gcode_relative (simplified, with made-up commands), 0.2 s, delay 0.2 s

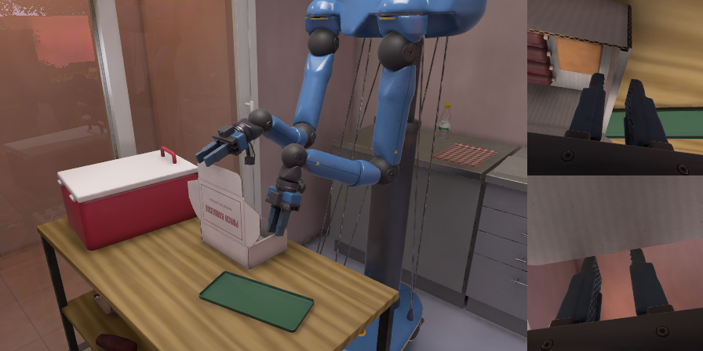R 651 146 306, 89 34 -31, -36 93 0, 30. L 476 232 85, 33 13 -93, -36 93 0, 23. Base. Camera 890 1212 674, -34 -87 -36, -93 37 -2

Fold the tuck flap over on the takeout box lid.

T1 G91 G1 X-4.0 Y-1.0 Z-7.4 A0.0 B-0.2 C0.0 S30.3
T2 G91 G1 X2.8 Y1.0 Z-8.5 A0.0 B-0.2 C0.0 S18.5
